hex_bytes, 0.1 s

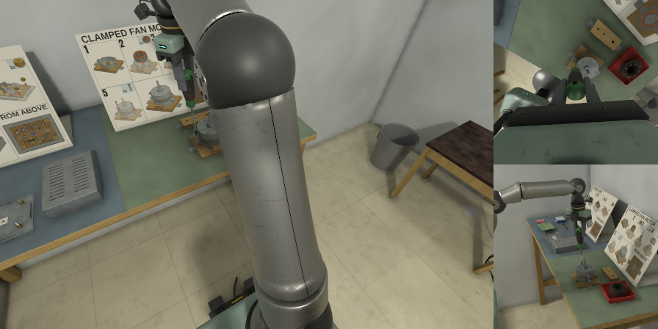R -151 310 566, 0 100 1, 37 -1 93, 31. Base. Camera 540, 0 74 68, 100 0 0

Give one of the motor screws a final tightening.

7FB8057E080E7FB7E5C35800800800
